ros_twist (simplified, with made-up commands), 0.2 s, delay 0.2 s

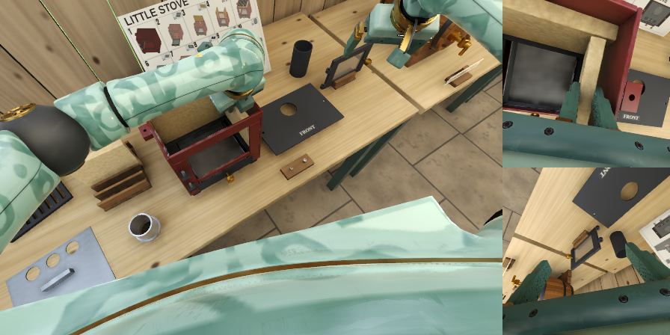R 491 -402 292, 39 -14 -91, 34 94 0, 110. L 502 -75 200, 40 1 -92, 30 -95 12, 20. Base. Head -14 64. Camera 107 -16 655, 43 -11 -90, -25 -97 0

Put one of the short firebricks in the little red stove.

right_twist: {linear: {x: 0.000, y: 0.000, z: 0.000}, angular: {x: 0.00, y: 0.00, z: 0.00}}
right_gripper: {position: 0.110}
left_twist: {linear: {x: 0.002, y: 0.000, z: -0.008}, angular: {x: 0.03, y: 0.00, z: 0.01}}
left_gripper: {position: 0.029}
cmd_vel: {linear: {x: 0.000, y: 0.000}, angular: {z: 0.00}}
head: {pan: 0.00, tilt: 0.00}
